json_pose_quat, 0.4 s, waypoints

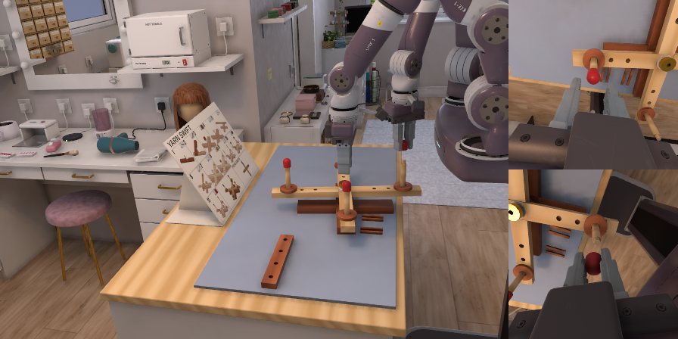R 235 -2 215, -1 0 -100, -87 -50 1, 22. L 377 177 225, 0 0 -100, -2 -100 0, 34. Base. Camera 269 1273 703, 28 -88 -40, -96 -26 -8
{"right": {"position": [0.235, -0.002, 0.215], "rotation": [0.000, 0.866, -0.500, -0.005], "gripper": 0.022}, "left": {"position": [0.377, 0.177, 0.225], "rotation": [0.002, -1.000, 0.010, 0.002], "gripper": 0.034}, "base": [0.000, 0.000, 0.000]}

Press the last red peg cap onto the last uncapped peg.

{"right": {"position": [0.233, -0.007, 0.204], "rotation": [0.000, 0.869, -0.495, -0.005], "gripper": 0.000}, "left": {"position": [0.377, 0.176, 0.225], "rotation": [0.003, -1.000, 0.010, 0.007]}, "base": [0.000, 0.000, 0.001]}
